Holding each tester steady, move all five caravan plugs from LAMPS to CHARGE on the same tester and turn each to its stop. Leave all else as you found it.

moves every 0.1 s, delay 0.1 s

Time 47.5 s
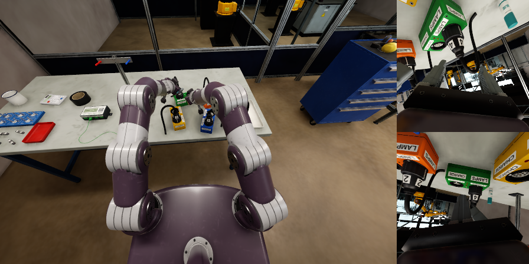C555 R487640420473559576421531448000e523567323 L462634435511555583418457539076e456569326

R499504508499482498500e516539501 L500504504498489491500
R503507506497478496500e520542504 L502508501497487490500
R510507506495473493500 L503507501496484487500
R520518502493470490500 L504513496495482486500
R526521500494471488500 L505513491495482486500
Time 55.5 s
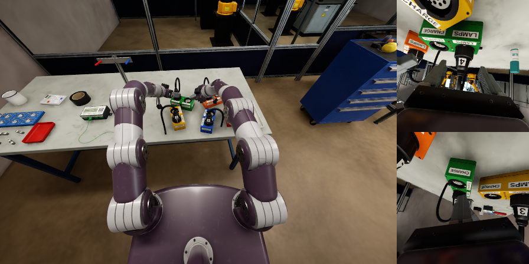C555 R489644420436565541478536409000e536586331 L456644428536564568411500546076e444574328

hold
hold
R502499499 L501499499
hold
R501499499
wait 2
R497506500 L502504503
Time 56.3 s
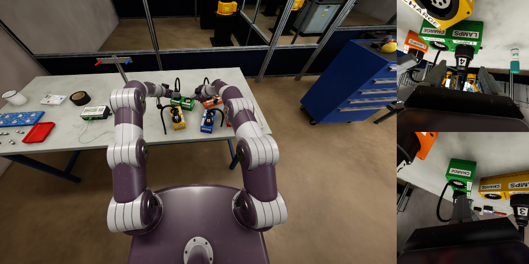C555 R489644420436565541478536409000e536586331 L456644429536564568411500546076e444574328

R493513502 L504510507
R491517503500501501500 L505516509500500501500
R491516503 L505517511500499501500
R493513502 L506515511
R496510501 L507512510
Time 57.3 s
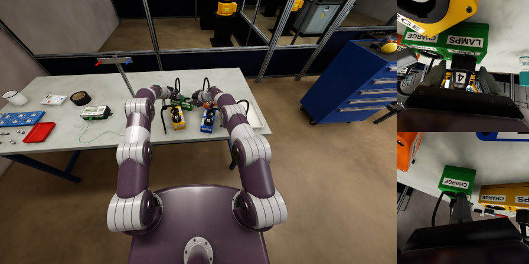C555 R484655424435563543477537410000e533596335 L460655438534565568411499546076e446589336

L500500500500500501460
L500500500500500501460
L501500500500500500460
L500500500500500500490
L500500500500500500490
L500500500500500500490
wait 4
R501513498
R501514498
hold
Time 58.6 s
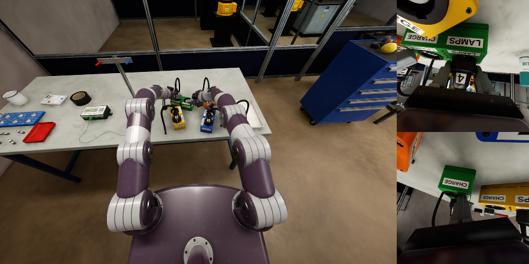C555 R484655424435562543476537410000e533597335 L460655438534565568411499546054e446589336

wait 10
L500499500500496500500
L499499500500487500500
L499499501500479500500
L498499502500476500500
L497500502500475500500
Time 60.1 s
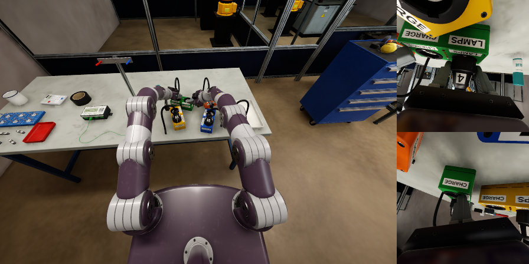C555 R484655424435562543476537410000e533597335 L459655438521565573404499529054e452584335

L497500502501478500500e515494497
L499500502501482500500
Re499506500 L499500502501483500500e513532485
L499499502502482500500
L496500496502479500500
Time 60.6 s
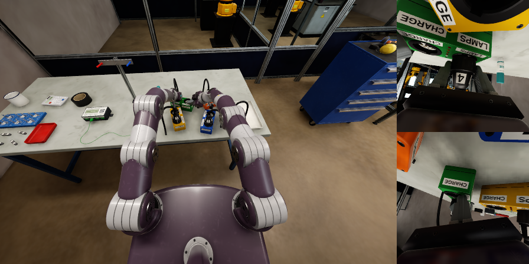C555 R484655425435562544476538411000e533598335 L460655440501566576400499503054e458589333

L495499495502476500500
L496499497501478500500
L498500500500486500500
L499500500500495500512
hold
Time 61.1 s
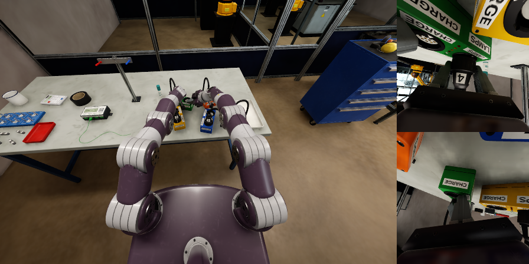C555 R484655424435562544476537411000e533598335 L458654438476564573405498470054e463600329

hold
hold
L501500500500501500500
L501500500500509500500
L502500500500517500500
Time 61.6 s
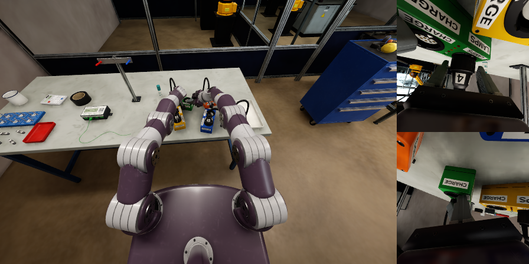C555 R484655424435562544476537410000e533597335 L458654438480564574403498475066e462599329

L502499500500517500500
L501499500500513500500
L501500501500511499500
L502500500499510499500
L502500499499510500500
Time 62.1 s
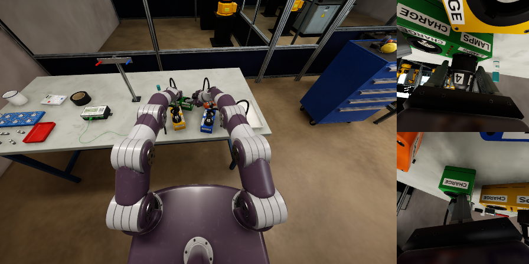C555 R484655424435562543476538410000e533597335 L459654438499565576400499499066e457589331

L500500499500509500500
L500500499500511500500e491498503
L502500500500517500500
L504499501500523500500
L504498500500525500500
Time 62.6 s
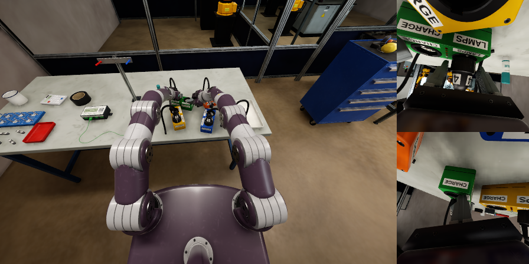C555 R484655424435562544476538410000e533597335 L459654438515565574402499521066e453588331

L503499499500525500500
L503499499500519499460
L502500499500510499460
L501500499500503500460
L502500499500501500490
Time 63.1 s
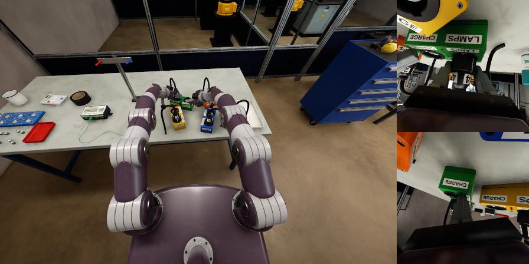C555 R484655424435562543476537410000e534597334 L460654438538565566413499550054e446599333

L502500499500500500490
L502500499500500500490
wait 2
L502500499500498500500
L502499499500491500500
L501499499500483500500
L500500500500478500500
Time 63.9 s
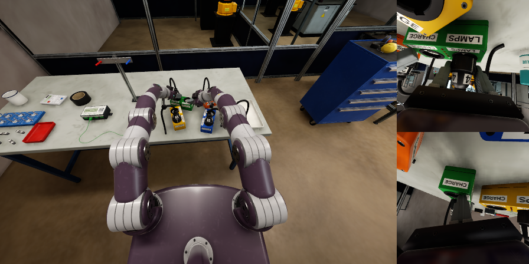C555 R484655424435562543476538410000e534597335 L460654438531565570409499541054e449595331

L499500500500477500500
L499500500500479500500
L500500500500482500500
L500500499500484500500
L501500500500484500500
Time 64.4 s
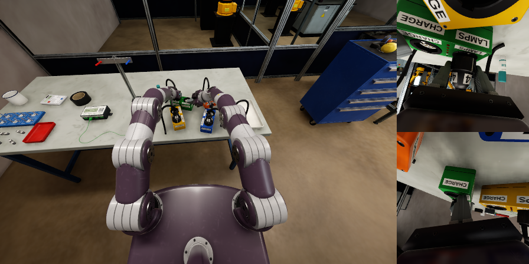C555 R484655424435562544476538410000e533597335 L458653438503565576400499505054e456584333

L500500500501480500500
L500499499501481500500
L500497499501483500500
L500496499501485500500
L500495500501488500500
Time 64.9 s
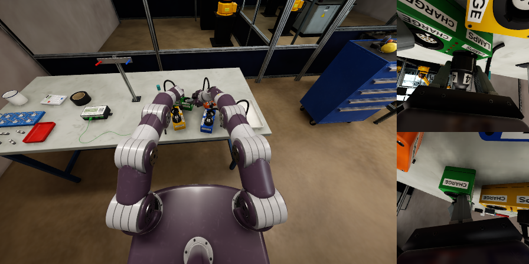C555 R484655424435562543476537410000e533597335 L458653438478564573404498473054e464593330

L501495500501490500500
L501495500501492500500
L501498501500498500500
L501498501500504500500
L501498501501504500500
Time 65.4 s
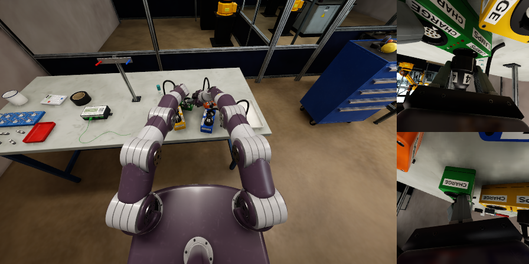C555 R484655424435562543476537410000e533597335 L458652438470565570407498462054e465595331

L501498500501502500500
hold
hold
L501491500500502500500
L501482500500503500500
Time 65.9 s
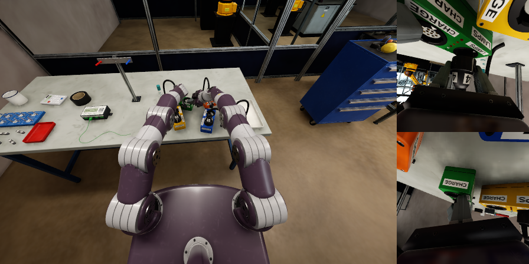C555 R484655424435562543476537410000e533597335 L458651438473564572406498466054e465593330

L501473499
R501512496 L501471500500501500500
R502501496 L501479500
R503489496 L501490499
R507480496 L505493498
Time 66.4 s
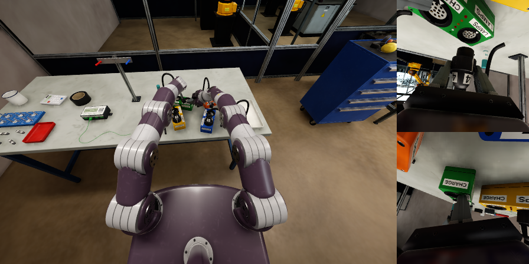C555 R484654423435563542477536410000e533595334 L458640437475564572405499468054e464585328

R514476496 L511492495
R528480497 L520495491
R541483501 L529499490
R544490501 L535503490
R543495500 L535507490
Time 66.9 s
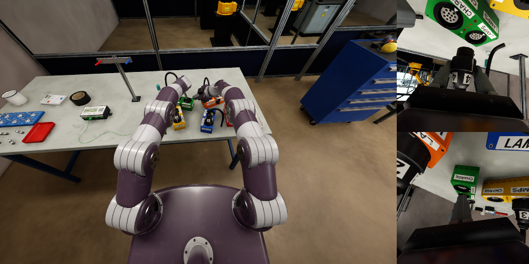C555 R498644423436564542477536410000e542587332 L468638434475564573405499468054e470585326

R540497500 L524515492
R536497499 L512521495
R531499499 L504521497
R525500499 L501517498
R514500499 L499510498
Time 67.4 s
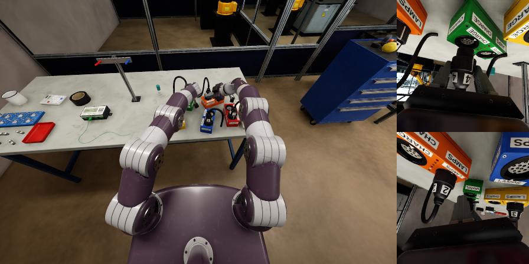C555 R518643423436564542477536410000e551587332 L477647432474564573405498468054e474591326

hold
hold
hold
hold
hold
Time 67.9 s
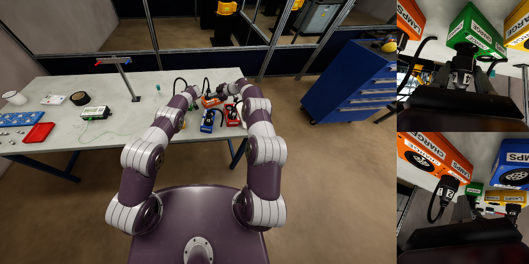C555 R520643423436564542477536410000e552587332 L477649432474564573405498469054e474591326

hold
R498499499
hold
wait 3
L500501498500499499500
L500503498
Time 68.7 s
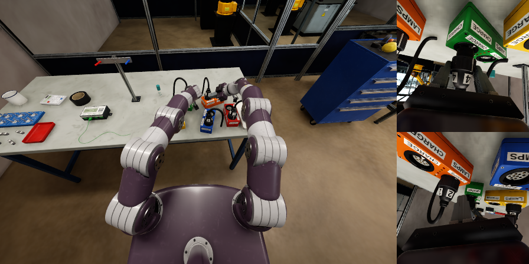C555 R520644423436564542477536410000e552587332 L477649432474564573405498469054e474591326

L499505498500499499500
L499505498
L499506499
L499506499
L499506498
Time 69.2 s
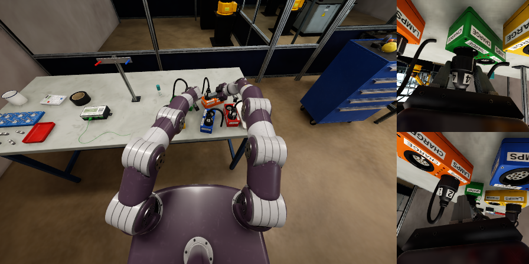C555 R520644423436564542477536410000e552587332 L478651432473564572405497468054e474593326

L499506498
L499506499
L499507499
R499500499
hold
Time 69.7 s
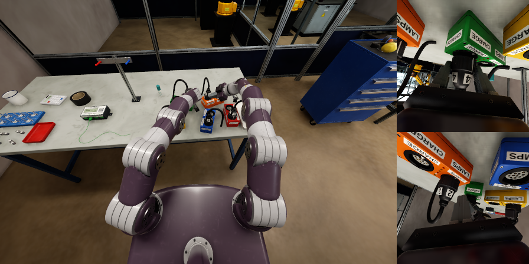C555 R520643423436564542477536410000e552587333 L478653432474564572405498468054e474595327

hold
hold
L499508499500509499500
L500508500499519499500
L501509500499523500500
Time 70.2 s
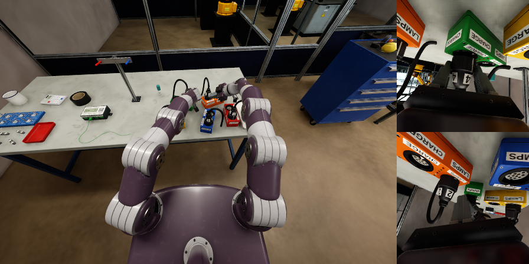C555 R520644423436564542477536410000e552588333 L478653432481563575403498477054e471591326

L501509499499522500500
L499508499499513500500
hold
L498508499498501500500
hold
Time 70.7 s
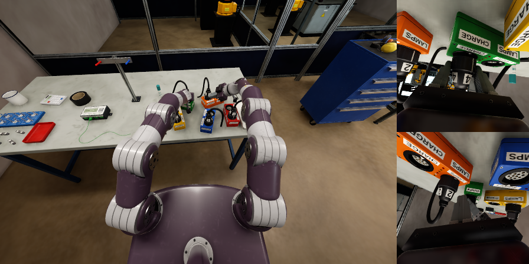C555 R520644423436564542477536410000e552588333 L478653433500563577400499501054e467587327

hold
L499500500500500500500
hold
hold
hold
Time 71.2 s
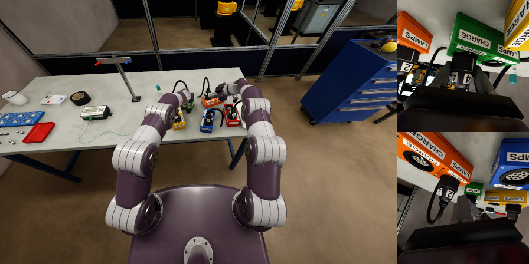C555 R520644423436564542477536410000e552587332 L479653432500563577400499501054e467586325

hold
L499498498
hold
hold
hold
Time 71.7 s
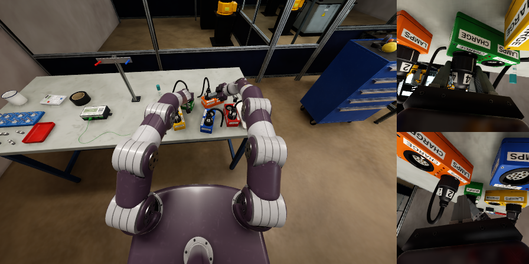C555 R520644423436564542477536410000e552587332 L478653432500563577400499501054e467586325

L500499498500500500522
hold
hold
hold
R498499499 L499499497
R490496499499503502500 L499495488499500500500
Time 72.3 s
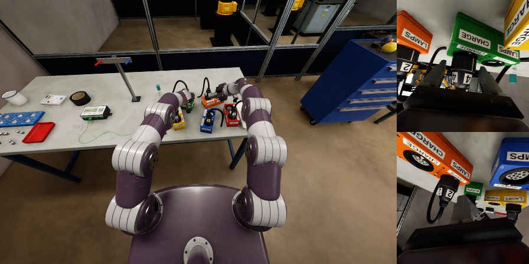C555 R520644423436564542477536410000e552587332 L479653432500563577400499501076e467586325

R482493499498506504500 L498488479
R476491501497507505500 L495477477499501501500
R474492504497508505540 L491468479499503502460
R474494507497509505540 L487460486498505503460
R475495507496508505540 L483456493498506504460
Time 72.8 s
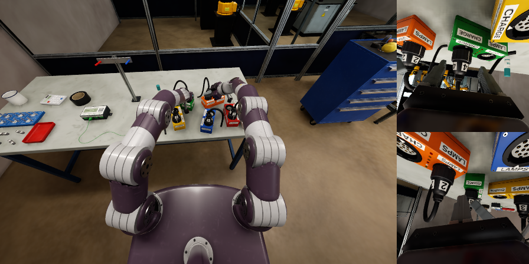C555 R509640425436561546464529412022e545585332 L476642423501565576400497505051e464570318

R477496507497508504539 L480458499499507504463
R479497506498508504500 L480463504499508505500
R482497503498508504500 L480471509501510505500
R484497501497508505500 L480480513503511504500
R485498499497508505500 L480490515505511504500
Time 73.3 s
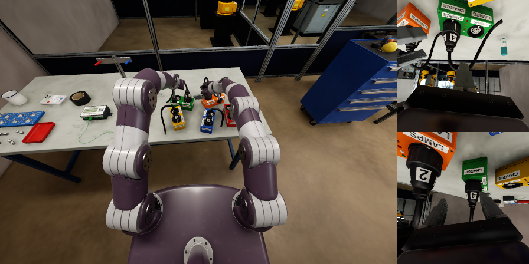C555 R498639428438559552449520417076e539585332 L466623425508565575403489520000e456558318

R487499498498508504500 L481498514506512504500
R489500497498509504500 L483506509508513504500
R492501496498509504500 L484512504510513504500
R492502494498510505500 L483519500512514504500
R492503492498511506500 L482528495514516504500
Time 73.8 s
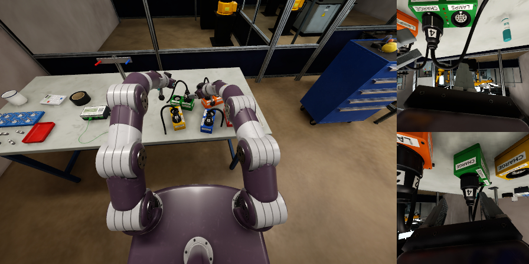C555 R491640428442556559434512425076e535582329 L456626431521556580411478539000e448569320

R493505491498512506500 L482534491516518504500
R494505491498512505500 L483535488516518504500
R496506491498511504500 L485533487514516504500
R498505492499509503500 L489527488511513503500
R500503494499506502500 L494519491507509502500
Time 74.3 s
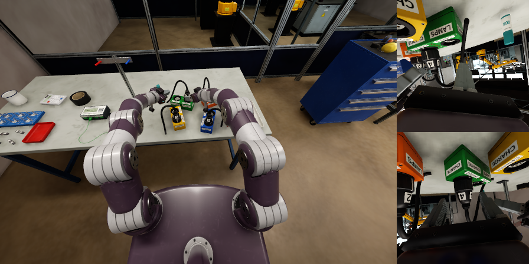C555 R488643424451553569419502441076e531581323 L447644426543537582428459556000e438592318

R500501496 L498509495503505501500
R500500497500501501500
hold
hold
R498502504 L502505501
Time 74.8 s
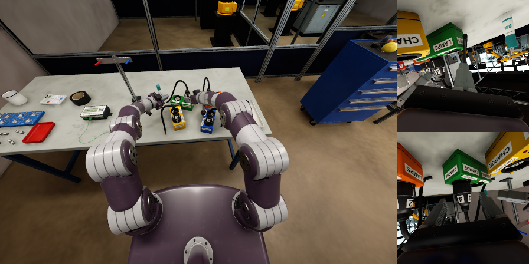C555 R488644423453553571417500444076e530581322 L446647425548534581432456559000e436595319

R495505509 L504512504
R492507513500500501500 L505516507500499500500
R490507515500501501500 L505515508
R490507514 L504512505
R492507511 L503509503501500500500
